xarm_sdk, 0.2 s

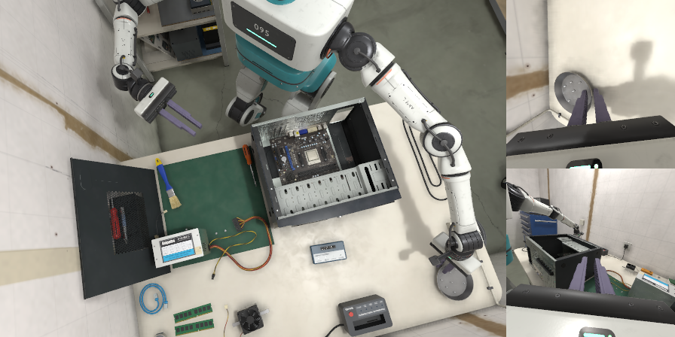R 444 -28 986, -1 99 -14, 100 1 0, 18. L 299 886 723, 15 42 -90, -31 -84 -45, 15. Base. Camera 592 297 1802, -18 -14 -97, -58 81 -1
right.set_servo_cartesian([444.3, -28.5, 985.8, 178.8, -81.9, 91.5])
right.set_gripper_position(119)
left.set_servo_cartesian([298.8, 886.2, 723.2, -153.5, 0.0, -20.1])
left.set_gripper_position(100)
base.move(0.0, 0.0, 0.0)

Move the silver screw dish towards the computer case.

right.set_servo_cartesian([444.2, -28.4, 985.7, 178.8, -81.9, 91.5])
left.set_servo_cartesian([298.7, 886.3, 723.4, -153.5, 0.0, -20.1])
left.set_gripper_position(73)
